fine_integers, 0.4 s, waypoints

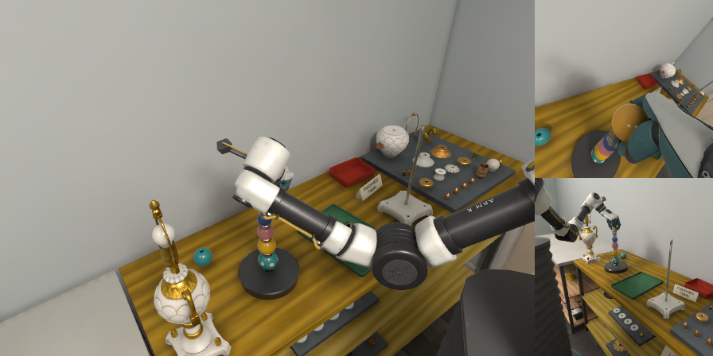R 583 -274 302, 26 -1 -97, -4 -100 0, 24, tips 16 26 124, 23 65 125, 6 65 125, -10 40 63, -21 39 56. Base. Camera 302 373 855, 31 -75 -58, -94 -34 -6
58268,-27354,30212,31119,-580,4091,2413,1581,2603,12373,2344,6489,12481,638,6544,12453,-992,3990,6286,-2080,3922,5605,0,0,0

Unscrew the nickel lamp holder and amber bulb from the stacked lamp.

58315,-27422,30202,30979,7034,4071,913,1770,5464,11377,2169,4983,12078,516,5140,11950,-989,3992,5940,-2097,3980,5316,24,0,2
